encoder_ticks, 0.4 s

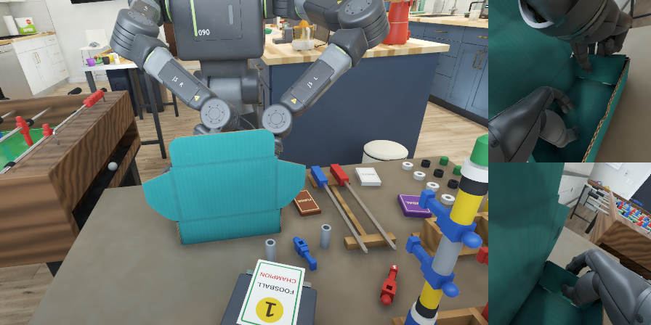R joints 82 -10 -124 53 69 -82 152, 556 -14 51, 22 5 -97, 28 -96 1, 14, tips 15 32 124, 24 61 125, 7 61 125, -10 42 60, -22 40 54. L joints 82 33 -123 87 36 -24 80, 517 113 17, -4 -15 -99, -94 35 -1, 35, tips 15 -24 124, 23 -74 125, 6 -73 124, -10 -40 65, -21 -39 59. Torso joints 331. Base. Camera 1056 201 450, -87 -12 -48, -11 99 -5
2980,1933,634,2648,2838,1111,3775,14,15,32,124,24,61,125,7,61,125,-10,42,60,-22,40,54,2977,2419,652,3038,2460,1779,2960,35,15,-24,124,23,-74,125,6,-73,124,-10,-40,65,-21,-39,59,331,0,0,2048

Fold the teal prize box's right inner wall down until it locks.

2982,2006,698,2712,2820,1158,3756,0,16,56,115,22,49,121,6,50,121,-10,42,59,-22,40,53,2966,2418,651,3032,2456,1782,2963,39,15,-20,124,23,-73,125,7,-75,125,-10,-41,64,-21,-39,59,329,0,0,2048
